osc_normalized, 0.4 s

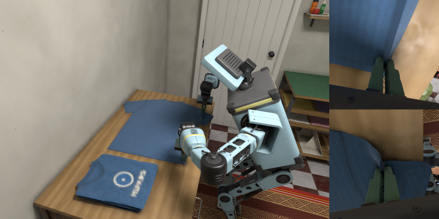R 340 -279 25, -1 -1 -100, -100 -1 1, 4. L 396 259 24, 0 -1 -100, -100 -1 0, 5. Base. Camera 313 1158 899, 19 -83 -53, -97 -24 3

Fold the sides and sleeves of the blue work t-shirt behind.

[0.080, 0.004, 0.262, 0.000, 0.000, 0.000, 0.89, 0.034, -0.005, 0.113, 0.000, 0.000, 0.000, 0.88, 0.000, 0.000, 0.000]
